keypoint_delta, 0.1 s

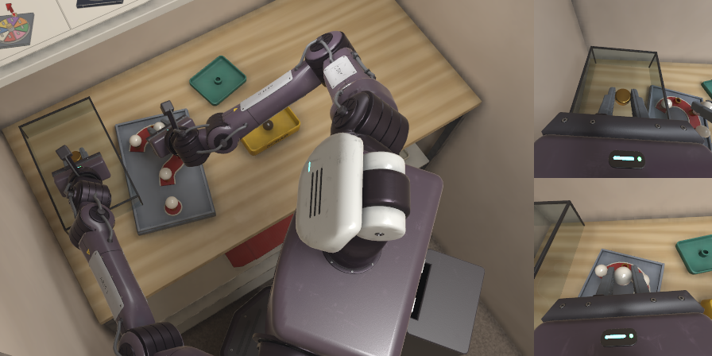R -215 1292 684, -48 66 58, 79 3 62, 29. L -390 1231 572, -38 58 72, 88 0 47, 27. Base. Camera 1406, 4 92 39, 100 -4 0

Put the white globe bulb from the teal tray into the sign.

R499501503503500502496500497 L500499499476500488524500514 B500500500
